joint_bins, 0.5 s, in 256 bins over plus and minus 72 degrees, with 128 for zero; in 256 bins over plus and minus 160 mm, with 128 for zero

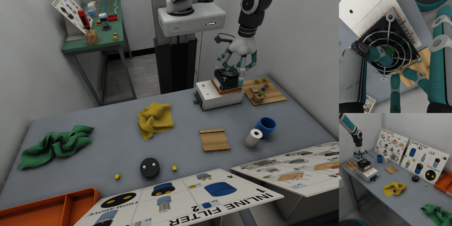R joints -20 18 125 0 36 -71, 460 146 161, 1 0 -100, -2 100 0, 28, tips 0 -22 132, 97 -32 142, 13 18 132, -13 17 132, -100 -33 140. Torso joints 774. Base. Camera 979 -234 578, -64 9 -76, 20 98 -6

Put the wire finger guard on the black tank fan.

128 130 129 128 125 128 21 128 128 128 128 128 128 128 128 128 128 128 128 128 128 128 128 128 128 128
